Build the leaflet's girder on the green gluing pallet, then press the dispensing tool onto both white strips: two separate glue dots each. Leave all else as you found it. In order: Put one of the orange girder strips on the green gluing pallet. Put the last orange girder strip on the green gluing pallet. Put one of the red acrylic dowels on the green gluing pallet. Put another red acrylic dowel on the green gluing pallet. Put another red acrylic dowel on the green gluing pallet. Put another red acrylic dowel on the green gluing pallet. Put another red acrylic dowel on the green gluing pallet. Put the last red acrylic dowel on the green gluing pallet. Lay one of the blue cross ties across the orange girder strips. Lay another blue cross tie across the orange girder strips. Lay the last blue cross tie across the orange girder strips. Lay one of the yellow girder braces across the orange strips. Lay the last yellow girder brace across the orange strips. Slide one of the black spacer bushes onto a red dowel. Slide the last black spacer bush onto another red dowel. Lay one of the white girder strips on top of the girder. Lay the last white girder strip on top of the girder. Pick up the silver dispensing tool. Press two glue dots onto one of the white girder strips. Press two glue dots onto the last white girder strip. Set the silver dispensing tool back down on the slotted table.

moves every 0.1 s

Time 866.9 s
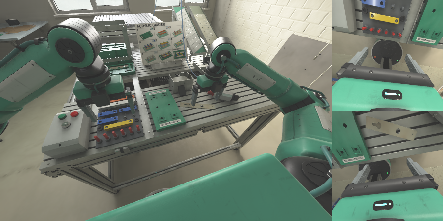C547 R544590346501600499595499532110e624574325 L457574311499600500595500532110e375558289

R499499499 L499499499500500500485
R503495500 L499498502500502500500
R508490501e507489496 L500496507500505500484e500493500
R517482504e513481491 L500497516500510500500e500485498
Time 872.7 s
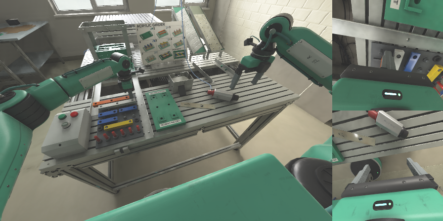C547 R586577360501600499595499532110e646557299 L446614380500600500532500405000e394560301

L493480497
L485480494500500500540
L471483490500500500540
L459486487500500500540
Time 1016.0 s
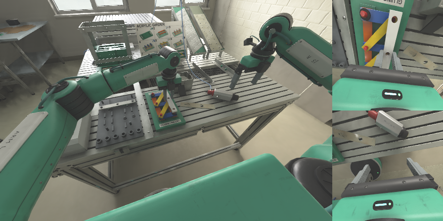C547 R586577360501600500595499532110e646557300 L501605367499600500595501531025e426558312

L500503498
L499504498
L499505499
L500505499
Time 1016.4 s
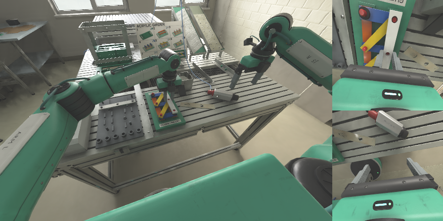C547 R586577360501600500595499532110e646557300 L501607366499600500595501532025e426560312

L500505499
L499503499
hold
hold
hold
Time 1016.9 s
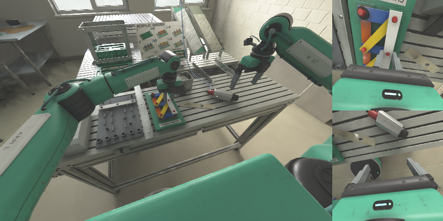C547 R586577360501600500595499532110e646557300 L501608367499600501595501532025e426561312

L500500498500500500512
hold
hold
hold
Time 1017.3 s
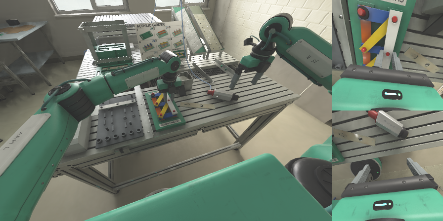C547 R586577360501600500595499532110e646557300 L501608366499600501595501532033e426561312

hold
L499499499
L499495499
L498489499500501500500
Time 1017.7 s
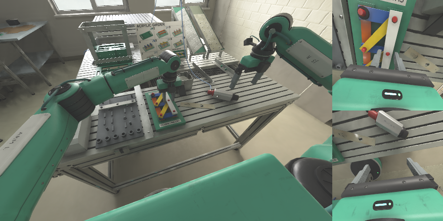C547 R586577360501600499595499532110e646557300 L501607366499600501595501532037e426560312

L493486499500505500504
L484487499500510500500e489490499
L476490499500514500500
L471493499500517500500
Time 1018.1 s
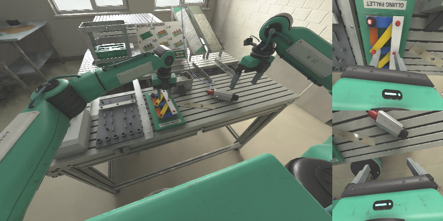C547 R586577360501600500595499532110e646557300 L494603366499600501599501516041e421557311

L469496499500519500500
L468497499500519500500
L469497499500518499500
L469497499500518499500
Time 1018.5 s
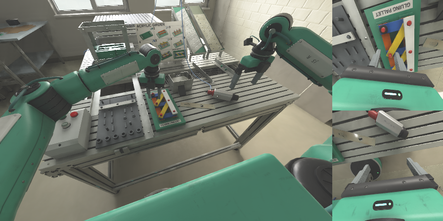C547 R586577360501600500595499532110e646557300 L482602366499600501600501491041e410557308

L468499499500518500500
L468500499500519500500e476498491
L468500499500519500500
L468499499501518500500
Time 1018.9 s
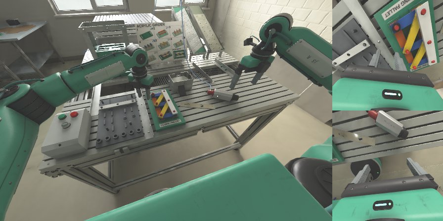C547 R586577360501600500595499532110e646557300 L467602366500600501592501460041e399557304

L468500499500518500500
L468501499500518500500
L469502499500518500500
L469502499500518500500
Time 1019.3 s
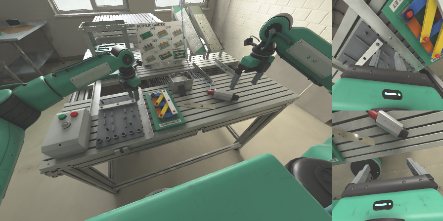C547 R586577360501600500595499532110e646557300 L455603366500600501580500440041e390558299

L469502499500519500500
L468503499501519500500e482501489
L469504499501518500500e483500489
L469505499500518500500e484500489
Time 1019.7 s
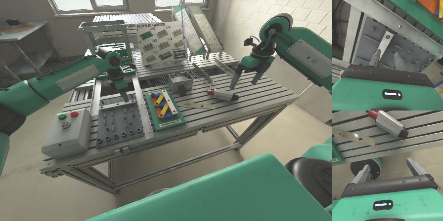C547 R586577360501600500595499532110e646557300 L441605366500600501557500418041e382559294

L470507499500518500500
L471509499500517500500
L478509499500515500500
L486509499500511500500
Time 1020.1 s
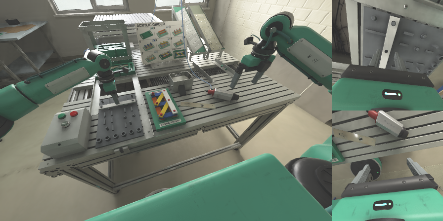C547 R586576360501600500595499532110e646557300 L430608366500600500536500407041e376560290

L493507499501506500500
hold
L499500499500501500500
hold
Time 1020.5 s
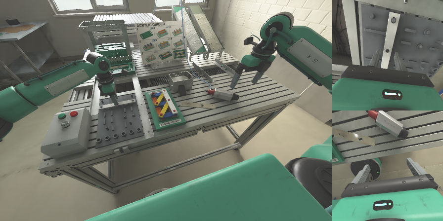C547 R586577360501600500595499532110e646557300 L429610366500600500532500405041e375561289

hold
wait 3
L499505499
L499510499500500501500
L499512499
